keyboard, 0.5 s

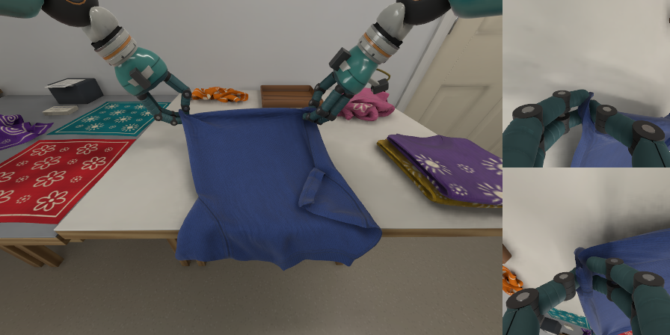R 141 173 406, -42 86 30, -5 30 -95, 0, tips 0 -8 143, 12 8 145, -12 10 146. L -162 178 409, 38 87 31, 85 -47 26, 0, tips 0 5 142, 12 -5 144, -12 -6 145. Base. Head 0 40. Camera 1054, 0 64 77, 100 0 0

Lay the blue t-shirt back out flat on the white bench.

B 114 0 0.2
